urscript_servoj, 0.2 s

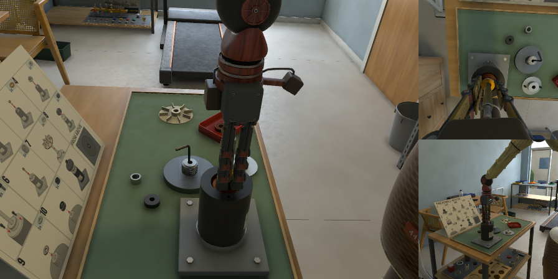R joints 10 15 32 88 0 44 -1, 598 -96 174, 0 0 -100, -16 -99 0, 32. Torso joints 248. Base. Camera 790 340 568, -27 -77 -57, -95 29 6
servoj([0.1713, 0.2570, 0.5652, 1.5359, 0.0048, 0.7766, -0.0166])
rq_move(192)
set_torso([0.248])
set_base([0.000, 0.000, 0.0000])

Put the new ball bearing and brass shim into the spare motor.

servoj([0.1710, 0.2590, 0.5662, 1.5353, 0.0042, 0.7745, -0.0159])
rq_move(165)
